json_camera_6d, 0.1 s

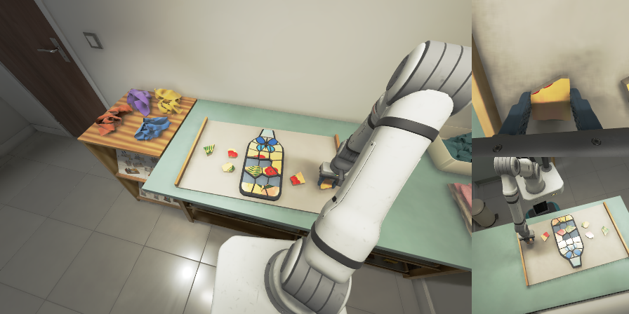R 397 118 813, 1 62 78, -97 -20 16, 47. Base. Camera 739, 0 -62 -79
{"arm": {"position": [0.397, 0.118, 0.813], "rotation": [-0.253, 0.760, -0.598, -0.967, -0.195, 0.162], "gripper": 0.047}, "base": [0.000, 0.000, 0.000]}

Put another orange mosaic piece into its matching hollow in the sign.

{"arm": {"position": [0.396, 0.111, 0.803], "rotation": [-0.253, 0.760, -0.598, -0.967, -0.195, 0.162], "gripper": 0.030}, "base": [0.000, 0.000, 0.000]}
